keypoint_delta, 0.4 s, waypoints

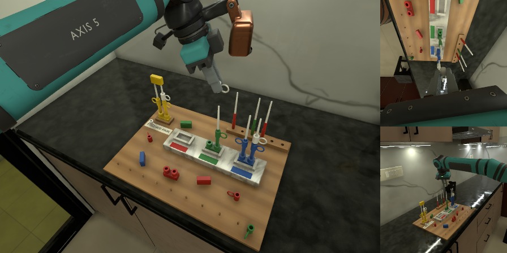R 44 297 414, 39 92 -7, 17 1 99, 14. Camera 587, -4 72 69, 100 6 0

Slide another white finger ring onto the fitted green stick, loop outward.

R502578501506498509502498483
